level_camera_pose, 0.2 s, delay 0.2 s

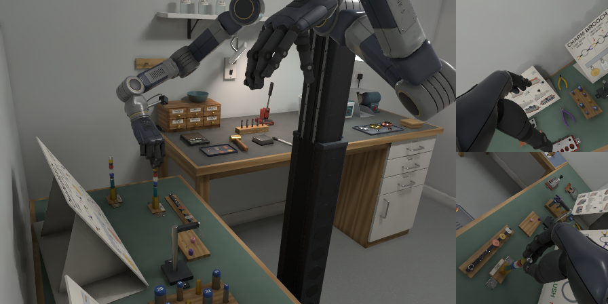R -204 455 1054, 0 100 0, 64 0 -77, 3, tips 15 38 124, 24 56 126, 7 55 126, -10 41 58, -21 40 53. L 93 103 617, 0 100 0, 88 0 47, 96, tips 15 12 123, 21 -106 124, 4 -106 125, -13 -107 122, -28 -104 102. Base. Camera 617, 2 36 93, 100 -5 0
R449614513500600500564500423003t500500500i500500500m500500500r500500500l500500500 L523526404500600500588500547096t500500500i500500500m500500500r500500500l500500500 B500500500

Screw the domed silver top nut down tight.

R450614514500600501489501401000t501508497i499496498m500496498
